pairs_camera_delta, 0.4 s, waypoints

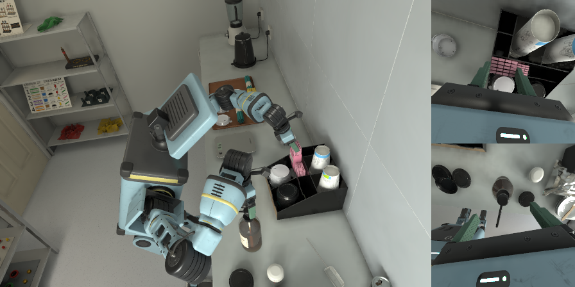R 98 205 1010, 15 71 68, 40 59 -70, 110. L 349 5 1286, 55 57 61, 10 69 -72, 53. Base. Camera 1165, -15 -71 -69

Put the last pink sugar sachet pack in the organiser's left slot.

R: position x=+0 y=+0 z=+0 | L: position x=+1 y=+7 z=+6 grip=-2 | base forward=+0 left=+0 turn_left=+0.0
